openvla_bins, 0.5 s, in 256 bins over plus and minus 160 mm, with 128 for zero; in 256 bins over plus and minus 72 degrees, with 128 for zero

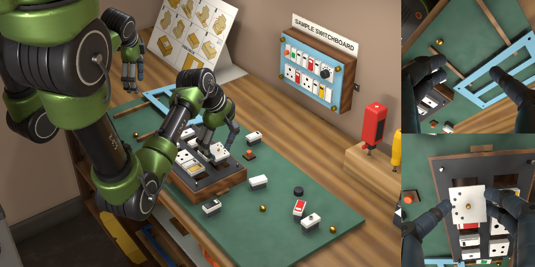R 48 44 1463, 0 83 56, -82 32 -47, 39, tips 0 -28 145, 12 28 146, -12 28 146. L -196 -156 1662, 6 81 59, 23 -58 78, 56, tips 0 37 146, 12 -36 146, -12 -36 147. Base. Camera 1006, -6 -81 -59

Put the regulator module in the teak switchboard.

130 140 137 123 122 132 49 128 128 128 128 128 128 128 128 128 128 128 128 128 128 128 114 128 128 128 128 128 128 128 128 128 128 128 128
